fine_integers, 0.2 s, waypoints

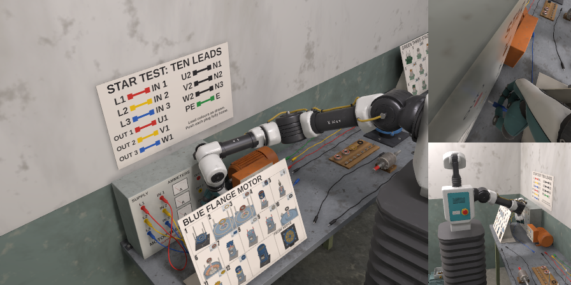R 337 -635 101, 41 -33 -85, -89 4 -45, 0, tips 18 36 106, 19 55 108, 7 45 63, -10 43 56, -22 42 51. Base. Camera 970 207 1004, -54 -66 -52, -73 68 -9
33718,-63487,10093,-19479,21913,-8231,0,1805,3588,10626,1930,5522,10772,660,4474,6262,-1049,4308,5578,-2218,4211,5098,0,0,0

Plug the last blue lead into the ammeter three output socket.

33675,-63514,9394,-19480,21905,-8242,0,1929,4399,10287,2035,4619,10084,660,4478,6255,-1070,4337,5551,-2179,4211,5110,10,-3,-2
